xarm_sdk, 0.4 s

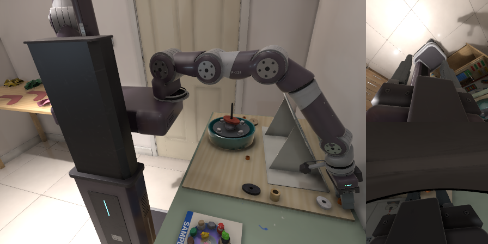R -44 -767 827, 2 -34 -94, -100 -6 0, 36. L 294 355 1007, 0 0 -100, 58 -82 0, 66. Base. Camera -603 -441 1367, 84 27 -47, 28 -96 -6
right.set_servo_cartesian([-43.7, -767.0, 827.3, -180.0, -19.9, -86.3])
right.set_gripper_position(323)
left.set_servo_cartesian([294.3, 354.9, 1006.7, 180.0, 0.0, 35.3])
left.set_gripper_position(594)
base.move(0.0, 0.0, 0.0)

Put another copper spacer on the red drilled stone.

right.set_servo_cartesian([-43.4, -766.4, 826.2, -180.0, -20.0, -86.3])
right.set_gripper_position(0)
left.set_servo_cartesian([294.3, 355.3, 1006.5, 180.0, 0.0, 35.3])
